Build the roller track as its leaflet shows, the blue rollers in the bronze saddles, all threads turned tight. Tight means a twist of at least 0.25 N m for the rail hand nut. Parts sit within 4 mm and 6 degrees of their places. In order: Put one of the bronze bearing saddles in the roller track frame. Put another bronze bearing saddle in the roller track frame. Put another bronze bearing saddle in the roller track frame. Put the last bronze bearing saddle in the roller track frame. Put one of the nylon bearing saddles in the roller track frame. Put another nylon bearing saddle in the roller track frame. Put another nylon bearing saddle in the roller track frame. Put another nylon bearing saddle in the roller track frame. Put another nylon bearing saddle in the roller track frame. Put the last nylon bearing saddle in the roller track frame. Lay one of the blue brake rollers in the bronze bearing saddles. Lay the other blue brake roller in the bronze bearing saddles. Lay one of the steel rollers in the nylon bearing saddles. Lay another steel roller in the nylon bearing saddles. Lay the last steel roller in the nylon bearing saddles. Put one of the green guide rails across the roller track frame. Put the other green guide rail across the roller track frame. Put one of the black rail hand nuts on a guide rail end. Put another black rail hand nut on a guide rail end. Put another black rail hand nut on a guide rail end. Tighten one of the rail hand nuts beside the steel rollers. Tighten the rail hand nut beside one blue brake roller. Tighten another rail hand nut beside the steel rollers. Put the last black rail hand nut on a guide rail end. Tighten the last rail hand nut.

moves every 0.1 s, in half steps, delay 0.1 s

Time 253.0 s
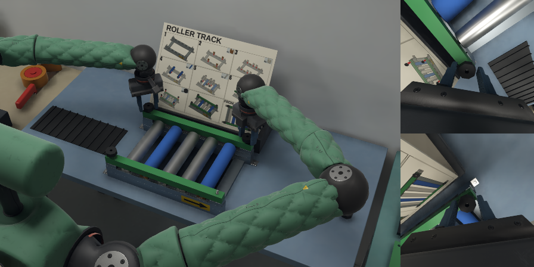C544 R535801559500600500572500431045e577726441 L450801599501600499407500463044e324732587

R498498499500390500500 L498496499499390502500
R498498499500398500500e498514516 L499494497500398500500
R496496499500436500500 L496498499500436500500
L496498499500476500500
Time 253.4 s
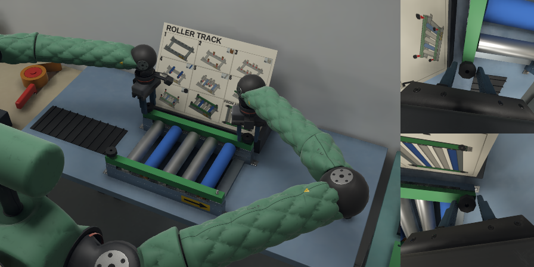C544 R535801559500600500600500498045e577728441 L450801599500600500457500410044e325729586

R496496499 L496498499500496500500
R498498499500500500460 L496498499500500500460
R498496499500500500460 L498496499500500500460
R498496499500500500462 L498496499500500500460
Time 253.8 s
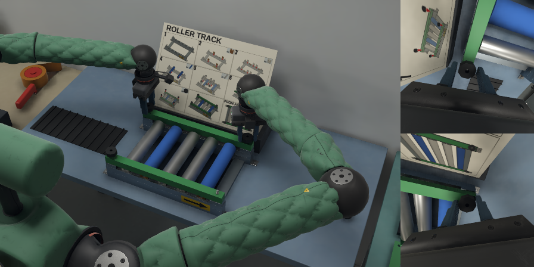C544 R535801559500600500600500503036e578728441 L450801599500600500461500408042e325729586

L499496497500500500465
hold
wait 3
R496496499500544500500 L499496497501544498500
R496496499500588500500e493496519 L499496497501590498500e511516504
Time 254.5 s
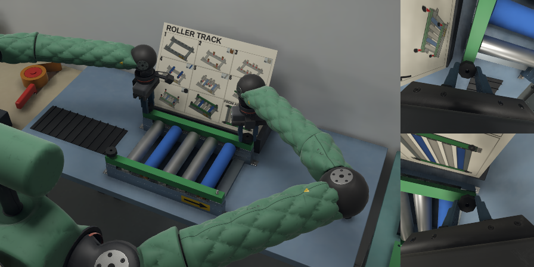C544 R535801559500600500600500503035e578728440 L450801599500600500462500408034e325729586

R496496499500608500500 L499496497501608498500
R496496499500608500500e493492519 L499496497499610497500
R498496499500610500500 L499496497499612497500
R496496499500610500500 L499496497501610498500
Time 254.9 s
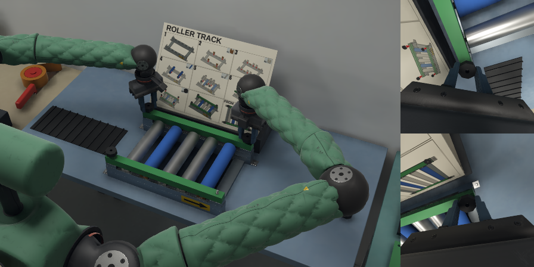C544 R535801559500600500578500437035e577726441 L450801599500600500411500454034e324731587

R498496499501610498500e493494519 L499496497501612498500
R498496499500608500500 L499496497499610497500
R496496499500610500500e491490518 L499496497499610497500e509518504
R496496499500608500500 L497496497499608497500
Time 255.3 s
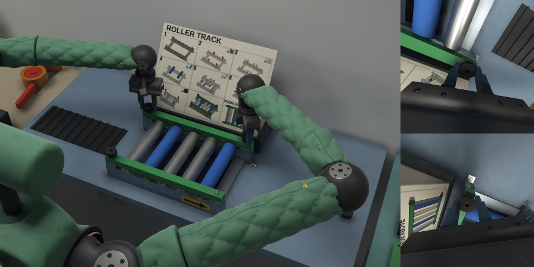C544 R535801559500600500509500400035e577724441 L450801599500600500405500533034e324734587

R496496499500606500500e491488518 L497496497499608497500
R498496499500606500500 L497496497499608497500
R498496499500608500500 L497496497499608497500
R498496499501610498500e492492521 L497496497499610497500e510516502
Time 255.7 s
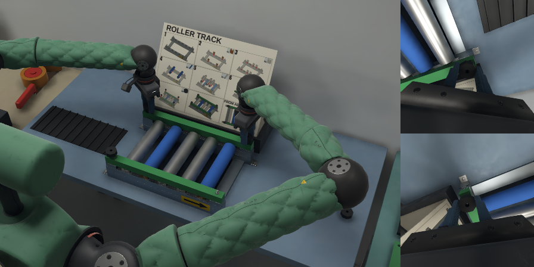C544 R535801559500600500436500423035e576721441 L450801599500600500457500590034e324736587

R498496499501610498500 L497496497498610499500
R498496499501610498500e490488520 L496498499498610499500
R498496499501610498500 L496498499498610499500
R498496499501610498500e490488522 L496498499498610499500
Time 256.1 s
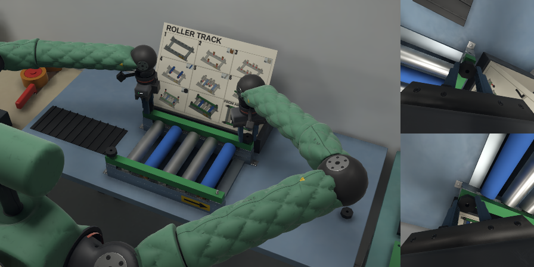C544 R535801559500600500400500493035e575718441 L450801599500600500534500594034e324738587

R498496499501606498500 L496498499498608499500
R498496499501610498500e488486521 L496498499498610499500e513514505
R498496499501610498500 L496498499498610499500
R498496499500608500500e488484521 L496498499498608499500
